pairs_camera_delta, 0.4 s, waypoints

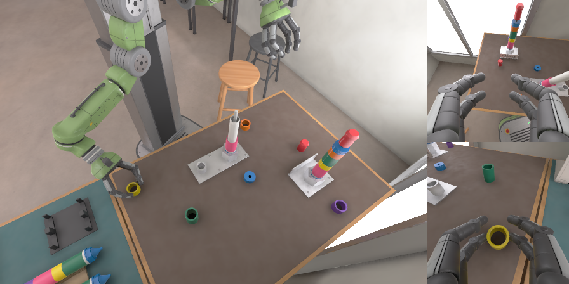R -267 154 746, 65 69 31, -52 71 -48, 33, tips 18 -24 146, 18 24 147, -18 26 147, -18 -26 147. L 233 -298 729, 39 86 33, -80 49 -34, 44, tips 18 30 147, 18 -30 146, -18 -30 146, -18 30 147. Camera 747, 1 -55 -83

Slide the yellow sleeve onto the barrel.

R: position x=+39 y=-25 z=-57 rotation rx=+0.1 ry=-5.2 rz=-8.5 grip=+1 thumb thumb_x=+0 thumb_y=+0 thumb_z=+0 index index_x=+0 index_y=+1 index_z=+0 middle middle_x=+0 middle_y=-5 middle_z=-1 ring ring_x=+0 ring_y=+4 ring_z=-1 | L: position x=+0 y=+0 z=+0 grip=+1 thumb thumb_x=+0 thumb_y=+0 thumb_z=+0 index index_x=+0 index_y=+0 index_z=+0 middle middle_x=+0 middle_y=+0 middle_z=+0 ring ring_x=+0 ring_y=+0 ring_z=+0
